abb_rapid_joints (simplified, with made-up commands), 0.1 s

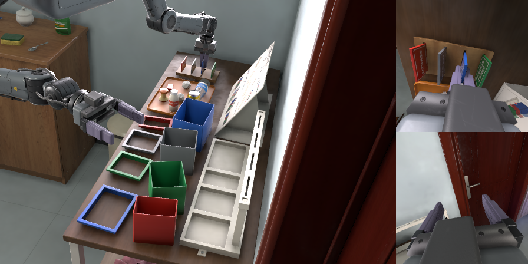R joints -33 19 -12 135 21 -12 6, 438 -246 1194, 100 0 -4, 0 -100 0, 94. L joints 1 22 88 54 3 -76 18, 56 744 841, 0 0 -100, 94 33 0, 9. Torso joints 627. Base. Camera 994 -856 1797, -40 70 -59, 83 56 9
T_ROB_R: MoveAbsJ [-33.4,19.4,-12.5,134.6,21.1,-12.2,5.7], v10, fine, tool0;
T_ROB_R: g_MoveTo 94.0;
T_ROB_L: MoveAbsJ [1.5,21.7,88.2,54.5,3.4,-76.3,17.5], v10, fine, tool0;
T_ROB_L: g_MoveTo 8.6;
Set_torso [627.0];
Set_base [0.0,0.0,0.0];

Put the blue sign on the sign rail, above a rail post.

T_ROB_L: MoveAbsJ [1.6,21.0,87.9,56.5,3.6,-77.5,17.6], v80, fine, tool0;
T_ROB_L: g_MoveTo 0.0;
